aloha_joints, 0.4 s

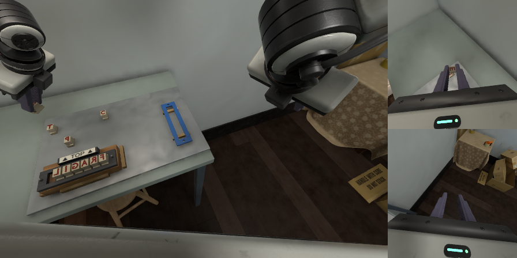R joints 146 18 -126 128 -83 82 135, 420 -200 195, 48 -47 -74, -70 -72 0, 35. L joints -41 131 27 107 84 -85 -52, 446 488 123, 4 60 -80, 100 -8 -1, 21. Torso joints 283. Base. Camera 143 4 443, 59 3 -80, 5 -100 0
[-0.709, 2.283, 0.474, 1.860, 1.464, -1.491, -0.904, 0.16, 2.553, 0.317, -2.207, 2.229, -1.447, 1.426, 2.363, 0.27, 0.283, 0.000, 0.000, 0.000]

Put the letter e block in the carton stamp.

[-0.547, 2.141, 0.374, 2.072, 1.275, -1.425, -1.092, 0.00, 2.553, 0.316, -2.207, 2.229, -1.447, 1.426, 2.363, 0.27, 0.283, 0.000, 0.000, 0.000]
